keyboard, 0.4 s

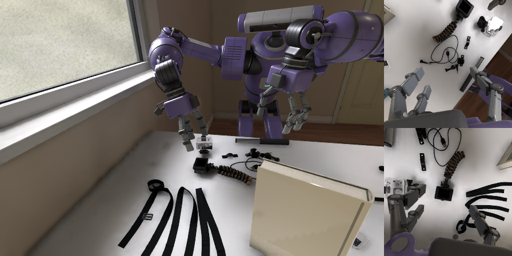R -15 336 568, 29 93 -22, -23 -15 -96, 112. L 248 265 551, -15 99 5, -51 -12 85, 108. Camera 458, -3 45 89, 100 7 0

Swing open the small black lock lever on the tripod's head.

R> a1 f12 w6 x30 L> a96 f43 s13 k5 e29 j7 x1
